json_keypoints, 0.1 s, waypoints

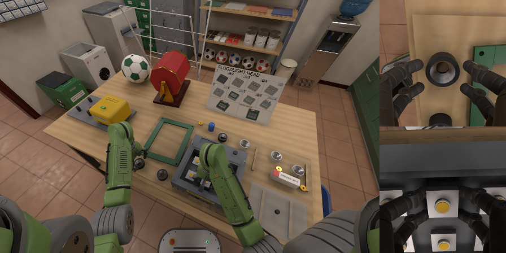R 351 -75 70, -1 0 -100, 41 91 0, 38, tips 18 -27 146, 18 27 146, -18 27 146, -18 -27 146. L 458 268 55, 1 0 -100, 91 -41 0, 53, tips 18 34 146, 18 -34 146, -18 -35 146, -18 34 146. Base. Head 0 52. Camera 108 1 787, 62 0 -78, 0 -100 0
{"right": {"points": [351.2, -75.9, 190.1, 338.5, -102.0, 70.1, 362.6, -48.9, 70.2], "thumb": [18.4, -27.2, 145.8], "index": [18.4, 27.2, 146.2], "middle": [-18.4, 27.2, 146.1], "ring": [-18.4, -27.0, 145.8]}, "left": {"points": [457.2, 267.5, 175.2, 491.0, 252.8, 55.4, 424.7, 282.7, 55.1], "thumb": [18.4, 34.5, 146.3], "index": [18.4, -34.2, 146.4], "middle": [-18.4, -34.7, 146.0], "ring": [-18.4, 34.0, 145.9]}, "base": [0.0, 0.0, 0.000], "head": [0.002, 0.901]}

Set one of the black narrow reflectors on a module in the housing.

{"right": {"points": [351.1, -75.8, 188.4, 342.1, -94.7, 68.4, 359.4, -55.7, 68.5], "thumb": [18.4, -13.2, 141.7], "index": [16.4, 7.2, 140.1], "middle": [-20.4, 4.2, 138.1], "ring": [-20.4, -5.0, 138.8]}, "left": {"points": [458.0, 268.5, 158.1, 491.5, 252.7, 38.2, 424.4, 282.9, 38.1], "thumb": [18.4, 34.7, 146.3], "index": [18.4, -34.9, 146.4], "middle": [-18.4, -35.0, 146.1], "ring": [-18.4, 34.4, 146.0]}, "base": [-0.1, 0.1, 0.001], "head": [0.003, 0.898]}
